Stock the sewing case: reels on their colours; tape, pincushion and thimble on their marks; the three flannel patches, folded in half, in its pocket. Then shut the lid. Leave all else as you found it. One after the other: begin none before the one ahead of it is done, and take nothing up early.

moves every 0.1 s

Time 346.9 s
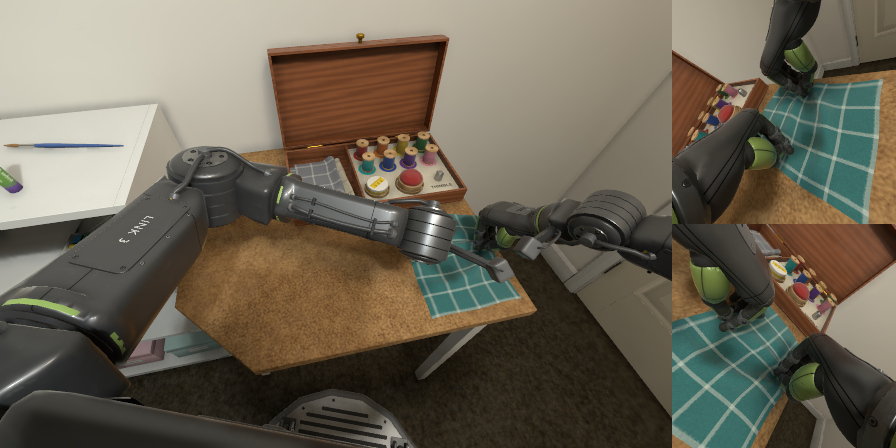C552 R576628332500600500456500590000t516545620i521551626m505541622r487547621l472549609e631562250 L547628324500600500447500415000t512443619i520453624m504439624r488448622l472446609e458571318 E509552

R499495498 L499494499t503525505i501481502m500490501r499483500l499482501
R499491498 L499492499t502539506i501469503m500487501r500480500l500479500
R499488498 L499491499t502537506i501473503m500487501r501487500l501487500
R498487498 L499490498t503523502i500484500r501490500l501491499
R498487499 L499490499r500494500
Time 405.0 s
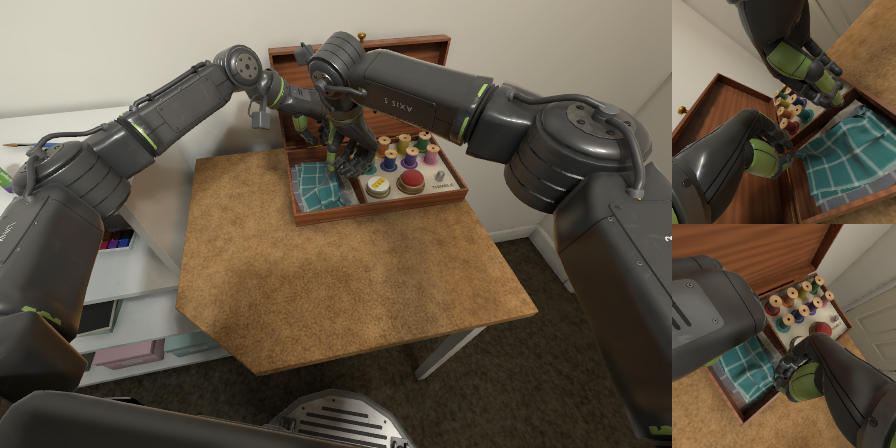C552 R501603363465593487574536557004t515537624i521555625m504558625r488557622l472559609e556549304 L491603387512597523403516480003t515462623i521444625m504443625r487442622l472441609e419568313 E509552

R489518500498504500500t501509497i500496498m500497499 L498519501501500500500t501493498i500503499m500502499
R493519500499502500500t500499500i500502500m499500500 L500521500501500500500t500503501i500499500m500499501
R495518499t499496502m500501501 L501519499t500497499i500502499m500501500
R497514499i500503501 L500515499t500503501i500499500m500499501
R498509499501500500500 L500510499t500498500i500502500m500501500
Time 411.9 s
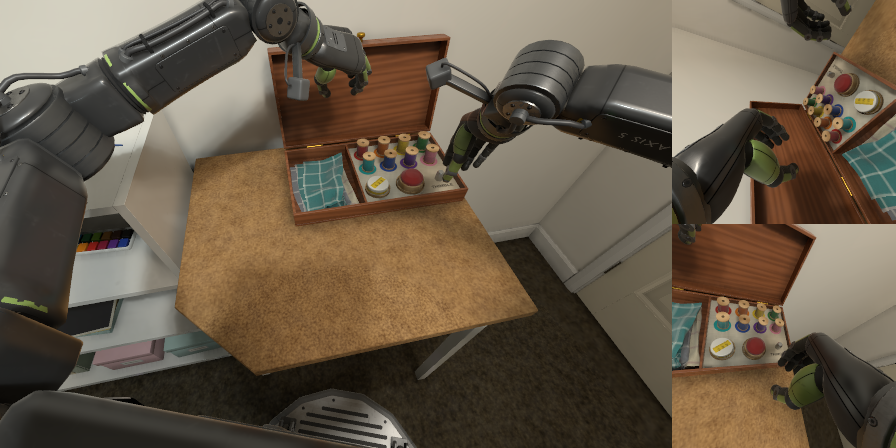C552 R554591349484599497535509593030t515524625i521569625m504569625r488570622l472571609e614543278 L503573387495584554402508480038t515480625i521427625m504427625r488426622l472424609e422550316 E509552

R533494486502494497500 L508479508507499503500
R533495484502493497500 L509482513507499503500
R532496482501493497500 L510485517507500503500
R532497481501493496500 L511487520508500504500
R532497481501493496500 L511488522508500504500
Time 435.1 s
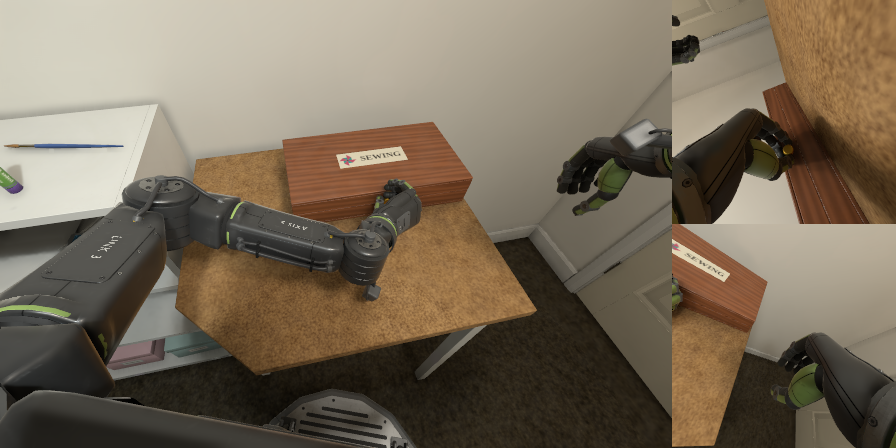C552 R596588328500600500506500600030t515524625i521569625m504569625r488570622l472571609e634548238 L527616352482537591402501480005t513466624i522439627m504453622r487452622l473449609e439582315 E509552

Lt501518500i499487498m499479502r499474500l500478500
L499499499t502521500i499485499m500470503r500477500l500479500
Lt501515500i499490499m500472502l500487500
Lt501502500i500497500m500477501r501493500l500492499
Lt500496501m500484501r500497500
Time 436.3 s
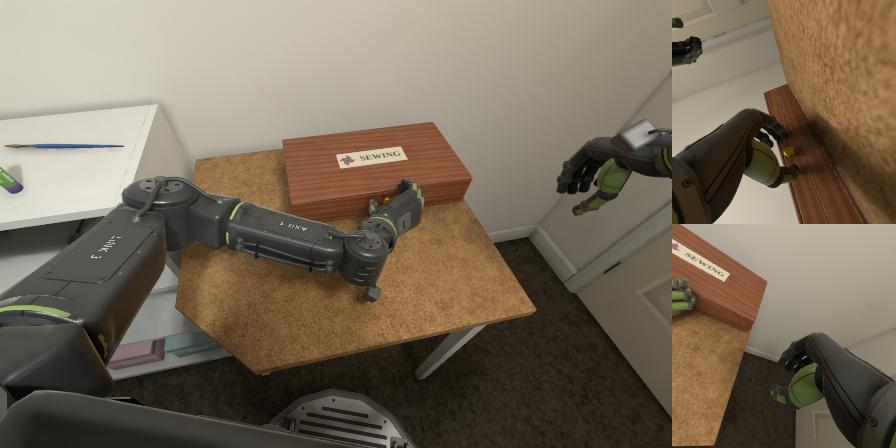C552 R596588329500600500506500600030t515524625i521569625m504569625r488570622l472571609e634548239 L528616352483538591402501481047t515482625i521424625m504417625r487424622l472422609e438582315 E509552

L500494491
L502491483500499500500i500498500m500498501l500496499
L500489478500498499500m500504500
L493486476497497497500m500505500
L486484478494496495500m500505499
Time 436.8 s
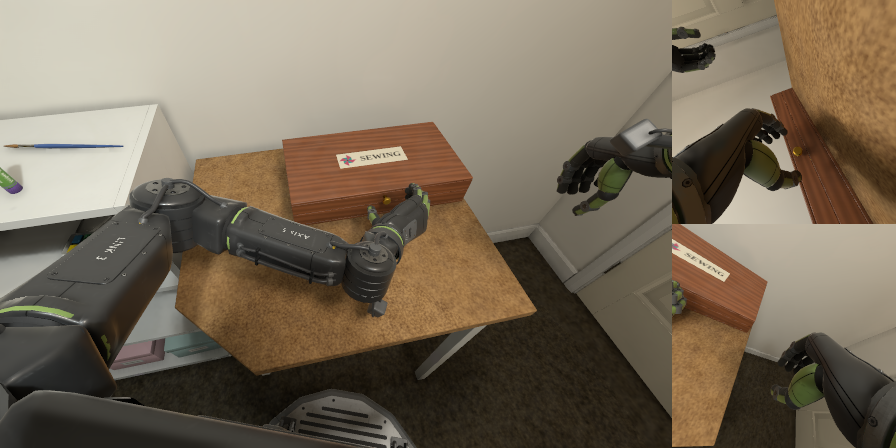C552 R595588328500600500506500600030t515524625i521569625m504569625r488570622l472571609e634548238 L527611343480540589403502478062t515491625i521416625m504413626r487415622l473413609e440583315 E509552

L479483481491495493500e487497500
L475483483490495492500e482496499
L474483484489494491500e480498498
L473484484489494491500e480499496
L473484483489494491500e480498496
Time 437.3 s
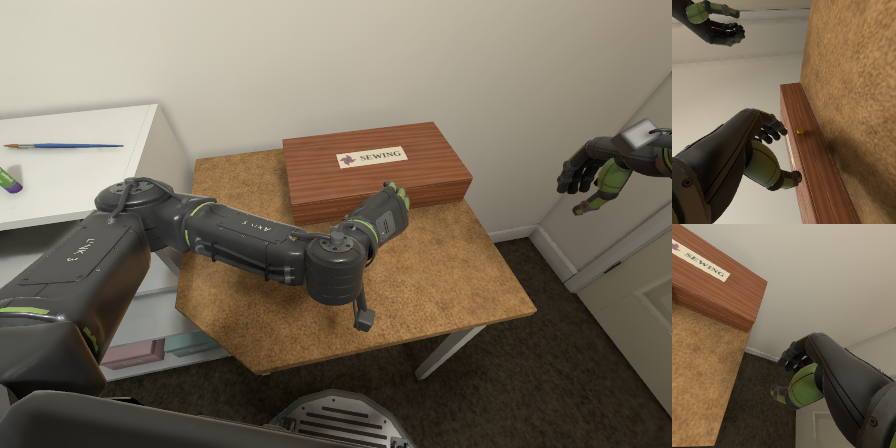C552 R596588328500600500506500600030t515524625i521569625m504569625r488570622l472571609e634548238 L515603333480559578406511467060t515491625i521416625m504416625r487415622l473413609e430582313 E509552

L474483483489494491500
L474484484489494492500
L474484485489494492500
L479487488491496493500
L489493494
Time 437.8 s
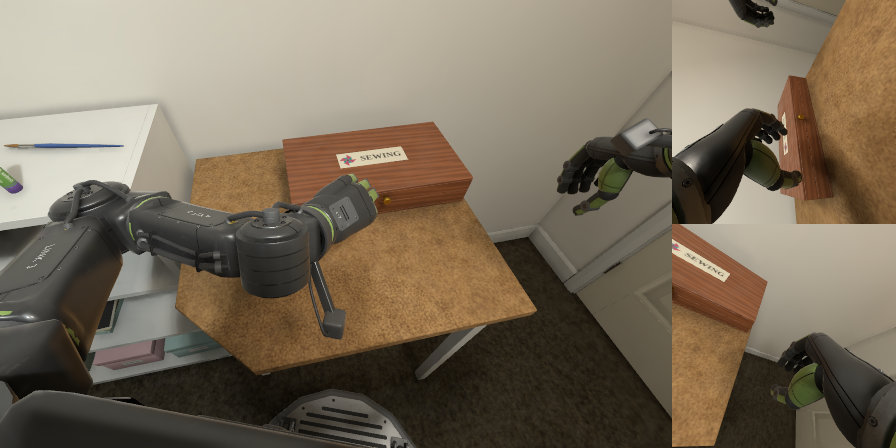C552 R596588328500600500506500600030t515524625i521569625m504569625r488570622l472571609e634548238 L502596324484576563412518455060t515491625i521416625m504416625r487415622l473413609e419581310 E509552

hold
L500499500500499500500
hold
hold
hold
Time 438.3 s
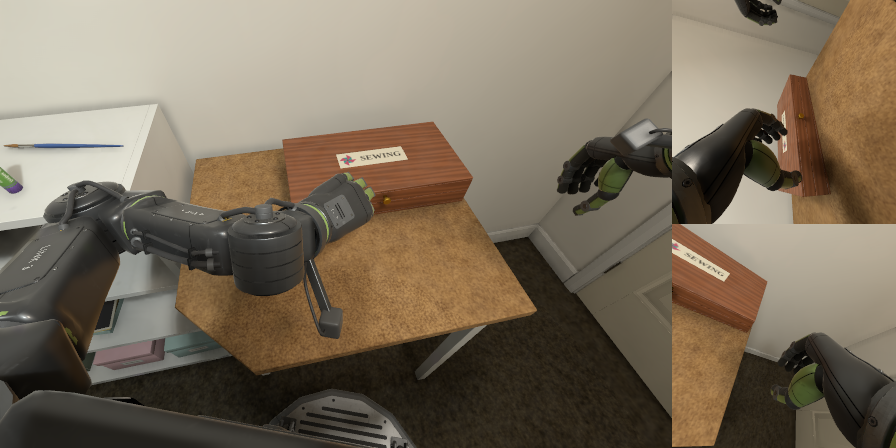C552 R596588329500600500506500600030t515524625i521569625m504569625r488570622l472571609e634548238 L501596324483577562413518454060t515491625i521416625m504416625r487415622l473413609e419581310 E509552

hold
hold
hold
hold
hold
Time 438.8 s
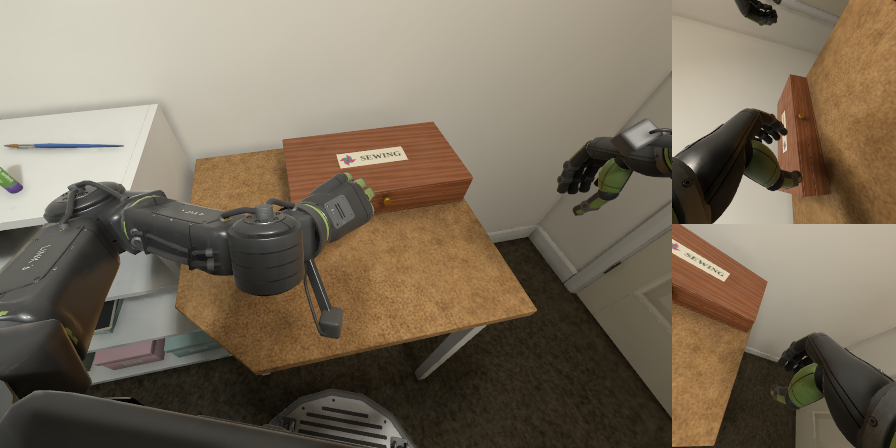C552 R596588329500600500506500600030t515524625i521569625m504569625r488570622l472571609e634548238 L501596324483577562413518454060t515491625i521416625m504416625r487415622l473413609e419581310 E509552

hold
hold
hold
hold
hold
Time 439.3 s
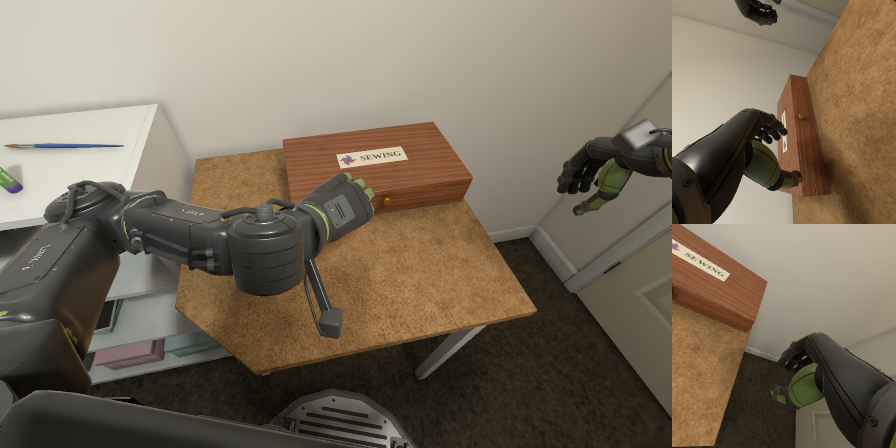C552 R596588329500600500506500600030t515524625i521569625m504569625r488570622l472571609e634548238 L501596324483577562413518454060t515491625i521416625m504416625r487415622l473413609e419581310 E509552

done
